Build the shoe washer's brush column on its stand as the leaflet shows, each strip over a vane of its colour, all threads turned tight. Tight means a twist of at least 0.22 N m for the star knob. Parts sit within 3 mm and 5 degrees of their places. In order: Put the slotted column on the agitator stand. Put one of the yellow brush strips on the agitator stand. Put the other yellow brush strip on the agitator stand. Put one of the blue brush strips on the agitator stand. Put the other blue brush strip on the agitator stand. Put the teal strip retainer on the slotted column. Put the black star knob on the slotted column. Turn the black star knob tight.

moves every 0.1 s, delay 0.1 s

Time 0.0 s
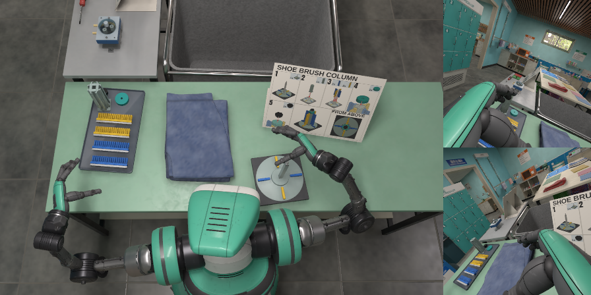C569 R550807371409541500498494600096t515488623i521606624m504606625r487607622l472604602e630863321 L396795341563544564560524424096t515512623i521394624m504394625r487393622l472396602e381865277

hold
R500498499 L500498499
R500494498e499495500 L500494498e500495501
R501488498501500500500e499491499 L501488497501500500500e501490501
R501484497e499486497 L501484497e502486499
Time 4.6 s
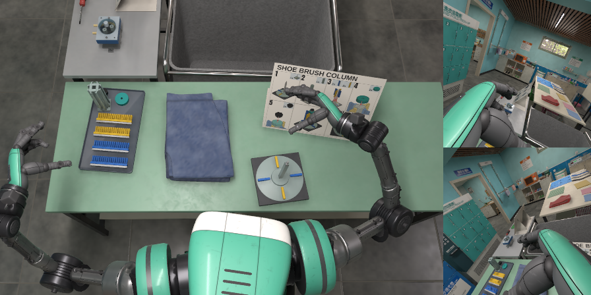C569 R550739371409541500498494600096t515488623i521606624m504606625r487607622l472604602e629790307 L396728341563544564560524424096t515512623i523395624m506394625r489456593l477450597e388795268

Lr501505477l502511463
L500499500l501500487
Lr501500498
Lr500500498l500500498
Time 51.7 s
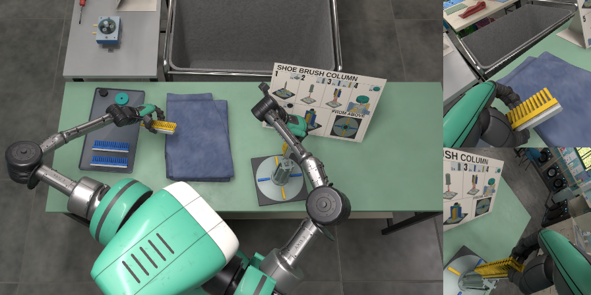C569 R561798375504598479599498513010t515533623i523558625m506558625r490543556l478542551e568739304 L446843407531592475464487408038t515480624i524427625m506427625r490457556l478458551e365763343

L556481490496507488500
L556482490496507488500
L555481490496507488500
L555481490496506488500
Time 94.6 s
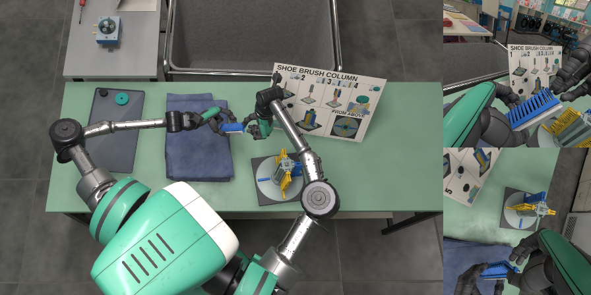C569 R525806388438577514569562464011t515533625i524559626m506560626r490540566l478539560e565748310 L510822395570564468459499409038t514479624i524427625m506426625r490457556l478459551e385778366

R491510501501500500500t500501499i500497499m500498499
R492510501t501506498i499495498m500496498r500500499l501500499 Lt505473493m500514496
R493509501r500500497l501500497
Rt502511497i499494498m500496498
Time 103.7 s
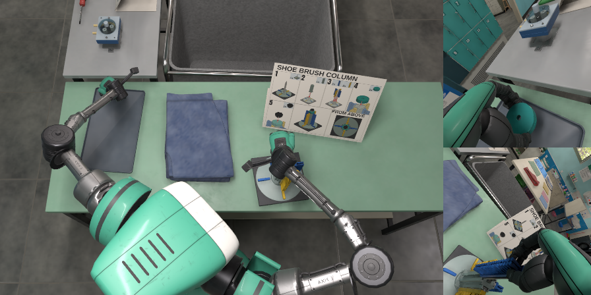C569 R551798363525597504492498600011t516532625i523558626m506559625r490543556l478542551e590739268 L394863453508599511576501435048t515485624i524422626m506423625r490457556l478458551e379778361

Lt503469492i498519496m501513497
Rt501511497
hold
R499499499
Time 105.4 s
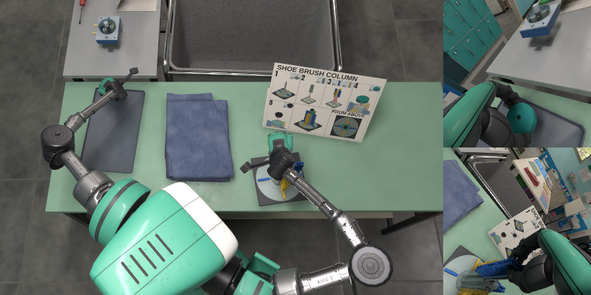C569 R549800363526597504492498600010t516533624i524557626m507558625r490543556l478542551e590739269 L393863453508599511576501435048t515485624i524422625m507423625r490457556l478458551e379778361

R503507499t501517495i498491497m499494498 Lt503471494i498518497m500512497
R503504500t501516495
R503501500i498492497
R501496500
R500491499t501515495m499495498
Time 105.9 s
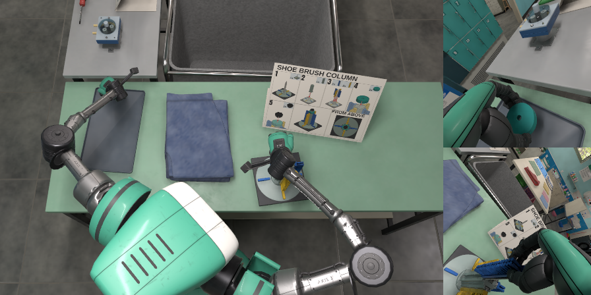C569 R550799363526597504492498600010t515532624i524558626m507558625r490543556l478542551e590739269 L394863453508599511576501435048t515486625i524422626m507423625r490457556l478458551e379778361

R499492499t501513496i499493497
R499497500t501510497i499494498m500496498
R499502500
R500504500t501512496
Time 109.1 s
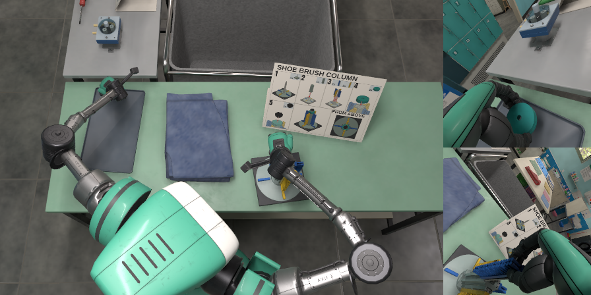C569 R550803364525597503492499600011t515532624i524558626m507559625r490543556l478542551e590740270 L394863453508599511576501435048t516486625i524422626m507423625r490457556l478458551e379778361

R502536498500498501500
R502540498501498502500e505516503
R502541497
R501539497501499501500t502512497
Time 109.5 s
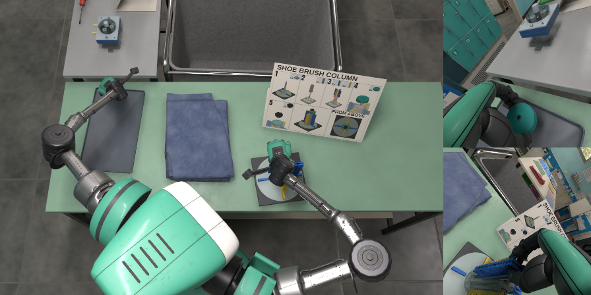C569 R551821363523597505490498599011t515532624i524558626m507559625r490543556l478542551e593748272 L394863453508599511576501435048t516486624i524422625m506423625r490457556l478458551e379778361

R501537498501498501500t502511497
R501530498t502512496i499493497m499495498
R501521498t502513496
R501513499t502514496i498492497m499494498
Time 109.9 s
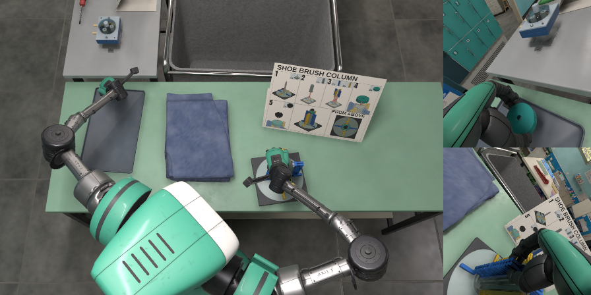C569 R551834362522597506488497599011t515533624i524558626m507559626r490543556l478542551e594754274 L394863453508599511576501435048t516486624i524422625m506423625r490457556l478458551e379778361

R500508499t502516495i498491497m500492497
Rt503518494i498490496m500491496e499499502
hold
Rt502512497i499492498m499494498
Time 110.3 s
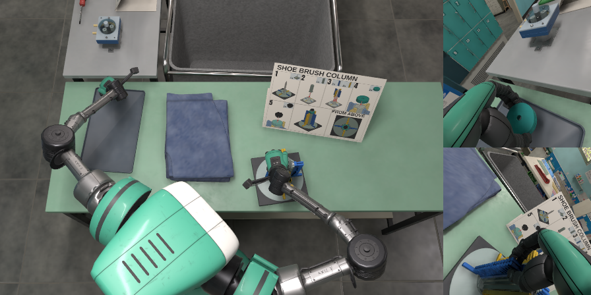C569 R551837362522597506488497599010t515533624i524558626m507559625r490543556l478542551e594755275 L394863453508599511576501435048t516486624i524422625m506423625r490457556l478458551e379778361

hold
hold
Rt502511497i498493498
Rt502509497i498494498m499495498
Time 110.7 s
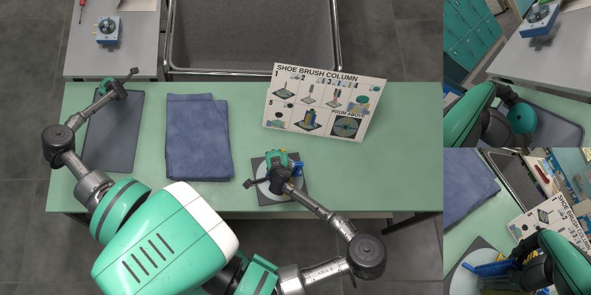C569 R551837362522597506488497599011t515533625i524558626m507559626r490543556l478542551e594755275 L394863453508599511576501435048t516486624i524422625m506423625r490457556l478458551e379778361

R501499499t502508498i499495498m500496498
Rt502507498r500500501l501500501
Rr500499502l501499502
Rt502508497 Lt501469493
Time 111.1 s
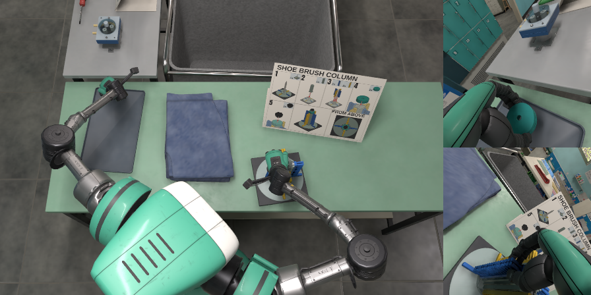C569 R551836362522597506488497599011t516532625i524558626m507560626r490543557l478542551e594755274 L394863453508599511576501435048t516486624i524422625m506423625r490457556l478458551e379778361

hold
Rt501504499i499497499m500498499 L503498498500501501500
Rt500500501i499500500m500500501r500501499l500501499 L509496495500502501500
R500497499t500499500i500501500m500501500 L518494490500504500500
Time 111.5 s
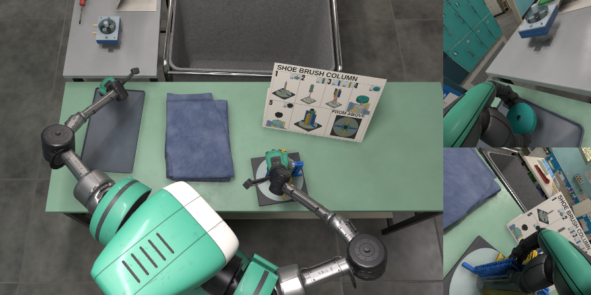C569 R551836362522597506488497599012t516532625i524558626m507560626r490542558l479541553e594755274 L395862452507599510575501434048t514486624i524422625m506423625r490457556l478458551e379778360

R500494499t500499500i500502500m500502500 L528491484500507500500
R500489500t500498500i500502500m500502500 L537489479500509501500
R500483500500500501500t500497500i500503500m500503500 L545487476499510501500
R502478498501501503500t500492500i500510500m500508500r500500502l501498502 L549486474499511501500
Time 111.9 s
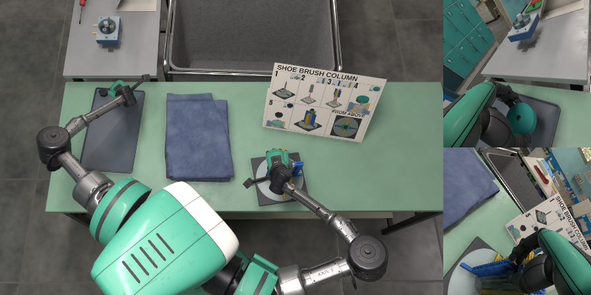C569 R551832362522597506488497599017t515530625i524561626m507563626r490543557l478542552e594753273 L411858444507599509567502425048t514486624i524422625m506423625r490457556l478458551e376776358

R506476496502503506500t500488499i500514499m499512499r500498506l500499503 L550486473499512501500
R512477492504507511500t500485499i500517499m499515499l501497504e506500470 L550486472499512500500
R518479488506510517500t500490500r500500503l500499505e508506457 L551486472499512500500
R522482485508513522500i500506500r500500502e507513448 L551485473499512500500
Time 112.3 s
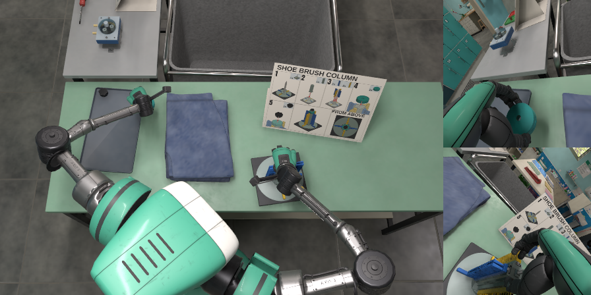C569 R554823360511599509496491600044t515517624i524576625m506576625r490541563l479539555e596753265 L429853434508599507555502416048t514486624i524422625m506423625r490457556l478458551e377776359

R525484483508515526500r500500502 L551485473499512500500e511499511
R528488481507515527500l500500502 L550487473499512500500t503470493
R530491480506515528500 L550486474500512500500
R533499478504514528500r500499501 L549487473499512501500
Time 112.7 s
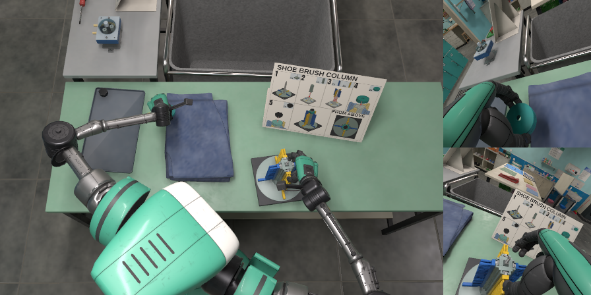C569 R564817353477595522523483596051t515514625i524580625m506580625r490541565l478539559e597760242 L452847423509599505539502408048t514486624i523422625m506423625r490457556l478458551e381776363

R537506476503513528500 L549486473499512501500
R538512475502512527500r500499501 L550486473499512500500
R536517475501511524500 L550486473499512500500e527503517
R529516480500508518500 L550486474500512500500e531500518
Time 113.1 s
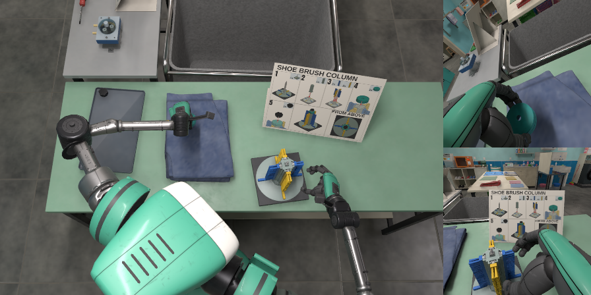C569 R580821341444575534547495588051t515514625i524580625m506580625r490540566l478539560e591771220 L476840410508600502520501402048t514486624i523422625m506423625r490457556l478458551e393779371

R520512486500505512500 L550486474500512500500
R511507492500503507500 L550487473499512499500
R504502497500501503500 L550486473499512499500
L549486474499512500500
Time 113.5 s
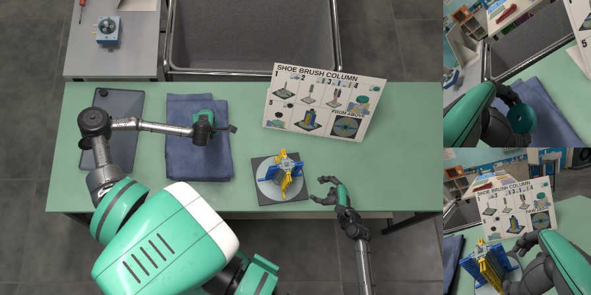C569 R585824337437568538552501585051t515514625i524580625m506580625r490540566l478539560e589773217 L495835400509600501504500400048t514486624i523422625m506423625r490457556l478458551e404779377

L549486474499512500500e542498510
L550486473500512499500e542495508
L550486473500512499500t504470493
L550486473500512499500
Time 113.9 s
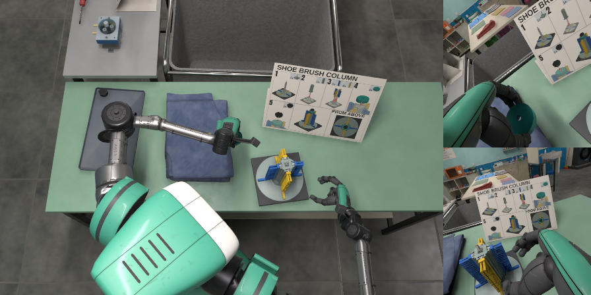C569 R585824337437568537552501586051t515514625i524580625m506580625r490540566l478539560e589773217 L520829387509600498484499401048t515486624i523422625m506423625r490457556l478458551e427779381

L550485473500512499500
R500500500 L549485473500512499500e544494496
L549486474500511499500e543492493
L548488475500511498500e542494490
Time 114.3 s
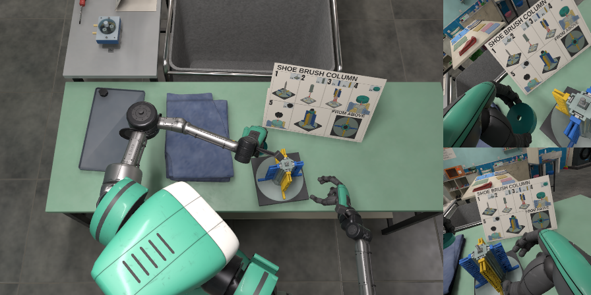C569 R585824337437568537552501586051t515514625i524580625m506580625r490540566l478539560e589773217 L541823375509600496467499405048t516486625i523422625m506423625r490457556l478458551e447777380

L546490475499511498500e540496488
L539494478500510499500
L530499484500507499500
L519503491500504499500
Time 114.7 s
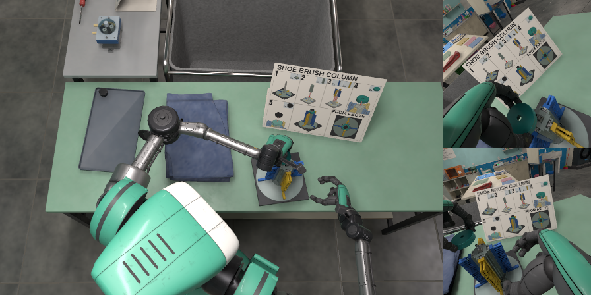C569 R585824337437568537552501586051t515514625i524580625m506580625r490540566l478539560e589773217 L558820366509599494454499411048t516486625i523422625m506423625r490457556l478458551e461776375

L510506495500502499500
L503505499500501499500
hold
L499500500
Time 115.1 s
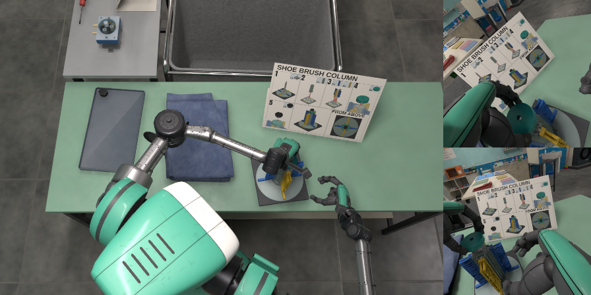C569 R585824337437568537552501586051t515514625i524580625m506580625r490540566l478539560e589773217 L561822365510599494453499412048t516486625i523422625m506423625r490457556l478458551e463777373

hold
hold
L500500501
hold
L499502501
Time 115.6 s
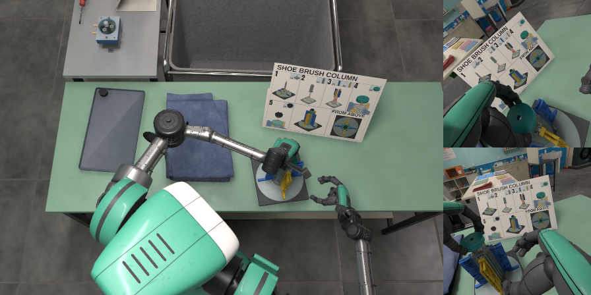C569 R585824337437568537552501586051t515514625i524580625m506580625r490540566l478539560e589773217 L561822365510599494453499412048t516486625i523422625m506423625r490457556l478458551e463777374

L499503500
L500506500501499500500
L500508500t502469493
L500508500
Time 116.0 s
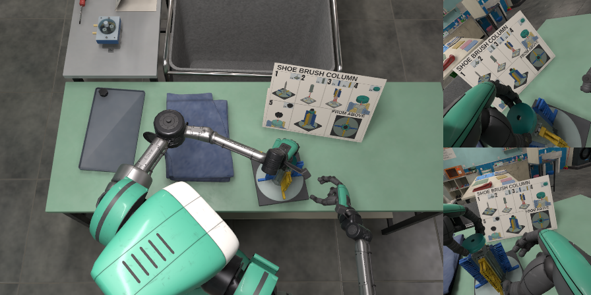C569 R585824337437568537552501586051t515514625i524580625m506580625r490540566l478539560e589773217 L561824365510599495453500412048t516486625i523422625m506423625r490457556l478458551e463778373

L500505500
L499502500
hold
L500500500
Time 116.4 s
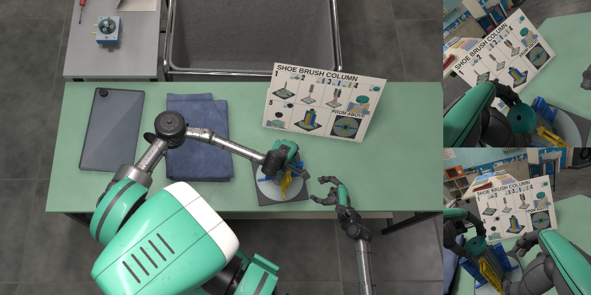C569 R585824337437568537552501586051t515514625i524580625m506580625r490540566l478539560e589773217 L561826365510599495453500412048t515486625i523422625m506423625r490457556l478458551e463779373

hold
hold
L500501500
L500502500
L499504500
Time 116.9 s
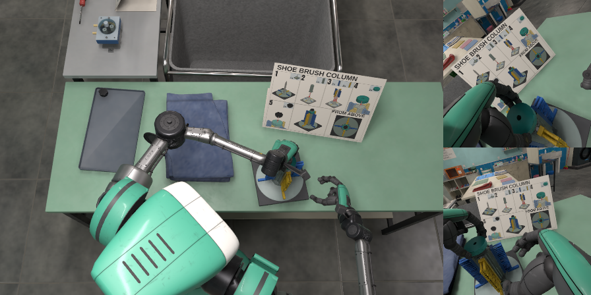C569 R585824337437568537552501586051t515514625i524580625m506580625r490540566l478539560e589773217 L561827365510599495453500412048t515486625i523422625m506423625r490457556l478458551e463779373

L499506500
L500507500
L500507499
L500506499
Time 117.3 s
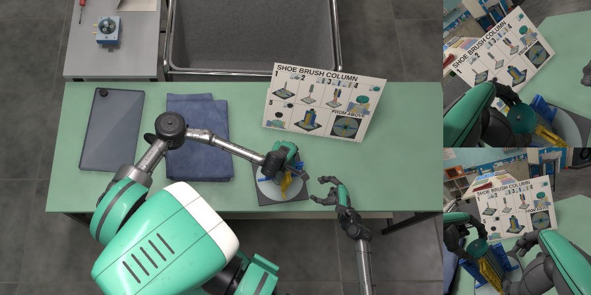C569 R585824337437568537552501586051t515514625i524580625m506580625r490540566l478539560e589773217 L561830365510599495453500412048t515486625i523422625m506423625r490457556l478458551e463781373

L500504500e500498500
hold
L499500500
hold
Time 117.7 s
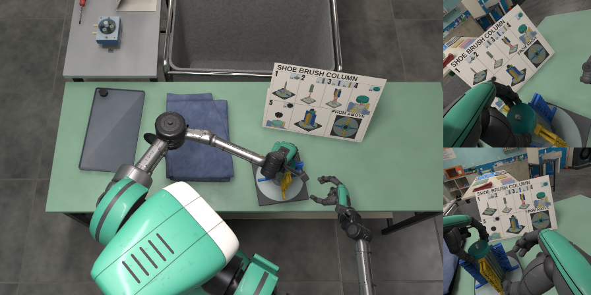C569 R585824337437568537552501586051t515514625i524580625m506580625r490540566l478539560e589772217 L561831365510599495453500412048t515486625i523422625m506423625r490457556l478458551e463780373

hold
L500500500500503500500t500473494i499516497m500510497
L499500500500507500500t500481497i499512498m500507498
L499500500500512500500t499486498i499510499m500504499
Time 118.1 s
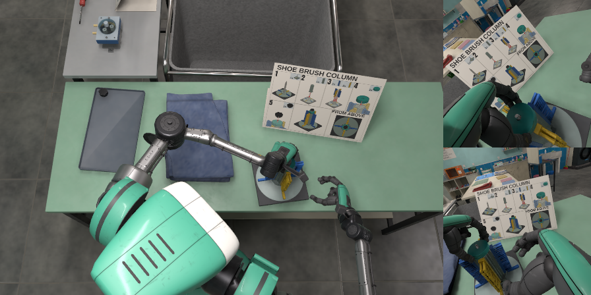C569 R585824337437568537552501586051t515514625i524580625m506580625r490540566l478539560e589772217 L561831365510599495449500414048t515486624i524422625m506423625r490457556l478458551e462780373

L499499500500516500500t500489499i498508499m500503499
L499499499500518500500t499492499i498507499
L499499499500518499500t497493499i499506499m501502500r500500501l500500501
L500499499499512499500t495495499m501501500r500501502l501501502
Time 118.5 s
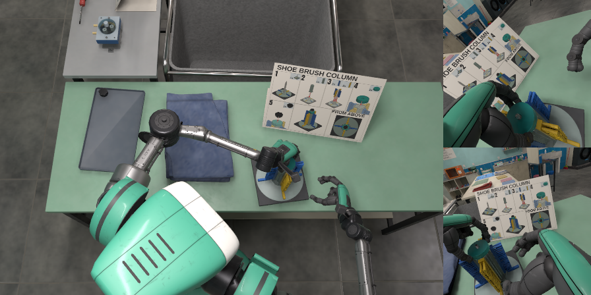C569 R585824337437568537552501586051t515514625i524580625m506580625r490540566l478539560e589772217 L561831365508599493430501428049t519486625i523421625m506422625r490457556l478458551e457781376

Lt494496500i501505500r500501503
Lr500501503l501501503
Lt494497500i501504500r500501503
Lt497497500i500503500m500502500
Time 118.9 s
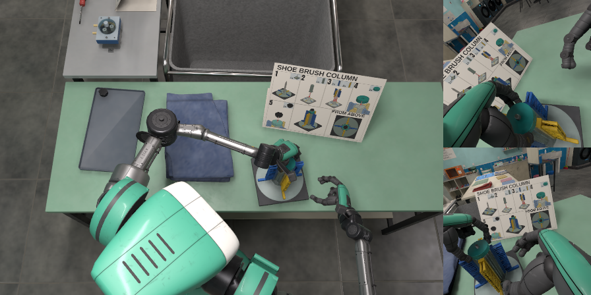C569 R585824337437568537552501586051t515514625i524580625m506580625r490540566l478539560e589772217 L561831365508599491428500431051t518487625i524422626m506421625r490458559l479459554e456781376

L499500499t501499500i499501500m500501500r500500499l500500499
Lt504500500i499500500m500499500
Lt504501500i499499500m500499500
Lt503502500i500498500m500498500
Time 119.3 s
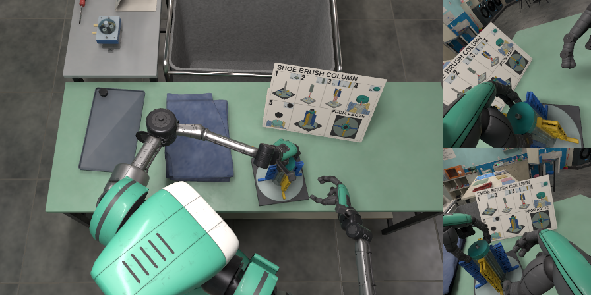C569 R585824337437568537552501586051t515514625i524580625m506580625r490540566l478539560e589772217 L561831365509599491427500431053t518488625i524420626m506419625r490458559l478460553e456781376

hold
Lm500499500
Lt496497500i500503500r500501507l501501506
Lt496495500i500505500
L500499500500499501500r500501506
